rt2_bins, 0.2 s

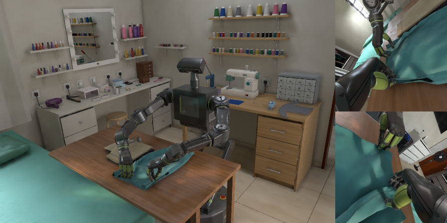R 681 -31 803, 12 -1 -99, 50 87 5, 42, tips 15 18 124, 21 75 125, 4 75 125, -12 76 122, -28 78 110. L 643 135 819, 14 -11 -98, -34 93 -15, 0, tips 15 -40 125, 21 -52 126, 3 -49 126, -12 -47 122, -28 -49 109. Base. Camera 1533 998 1644, -72 -60 -34, -62 78 -5

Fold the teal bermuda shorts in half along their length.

0 128 128 128 128 128 128 162 128 132 128 128 125 128 128 124 128 128 124 128 128 125 128 128 128 128 128 128 128 255 128 128 128 128 128 128 128 128 128 128 128 128 128 128 128 128 128 128
